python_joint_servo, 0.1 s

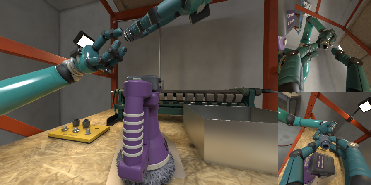R joints 78 66 -35 128 84 -43 77, 418 4 1248, 39 87 -30, 81 -18 55, 21, tips 0 -19 145, 12 18 146, -12 19 146. L joints 58 35 -15 83 -29 78 -45, 440 59 1233, -39 -87 29, 38 13 92, 35, tips 0 27 145, 12 -26 146, -12 -25 146. Torso joints 479. Base. Camera 198 1 1104, 100 1 -1, 1 -100 0
right.servo_j([1.368, 1.152, -0.606, 2.237, 1.473, -0.748, 1.352])
right.gripper.move(0.021)
right.move_thumb(0.000, -0.019, 0.145)
right.move_index(0.012, 0.018, 0.146)
right.move_middle(-0.012, 0.019, 0.146)
left.servo_j([1.018, 0.618, -0.266, 1.446, -0.504, 1.365, -0.787])
left.gripper.move(0.035)
left.move_thumb(0.000, 0.027, 0.145)
left.move_index(0.012, -0.026, 0.146)
left.move_middle(-0.012, -0.025, 0.146)
torso.move(0.479)
base.move(0.000, 0.000, 0.000)

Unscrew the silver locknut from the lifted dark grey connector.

right.servo_j([1.352, 1.143, -0.596, 2.235, 1.470, -0.750, 1.791])
right.gripper.move(0.006)
right.move_thumb(0.000, 0.006, 0.133)
right.move_index(0.012, -0.002, 0.139)
right.move_middle(-0.012, -0.002, 0.137)
left.servo_j([0.996, 0.541, -0.169, 1.450, -0.609, 1.404, -1.155])
